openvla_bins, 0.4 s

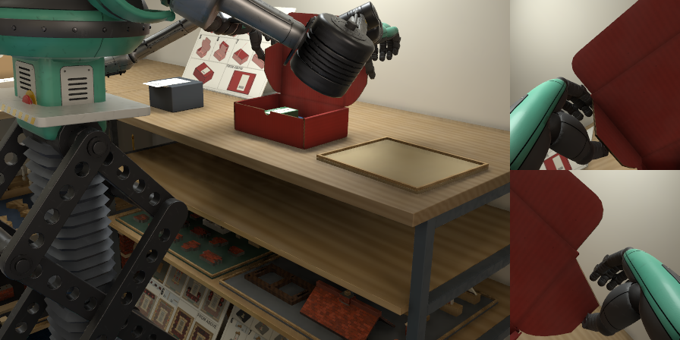R 271 -241 1360, 24 65 72, 35 -75 56, 46, tips 12 16 124, 21 77 125, 4 77 125, -13 77 122, -27 79 109. L 47 -299 1510, 42 65 63, -60 72 -34, 43, tips 14 -18 124, 20 -76 125, 4 -76 125, -13 -77 122, -28 -79 109. Base. Camera 1205, -1 -95 -32

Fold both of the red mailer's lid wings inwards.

128 128 128 128 128 128 113 130 129 128 128 128 128 128 128 128 128 128 128 128 128 128 114 123 143 128 128 128 112 128 128 128 129 128 129 128 128 128 128 128 128 128 128 128 128 128 128
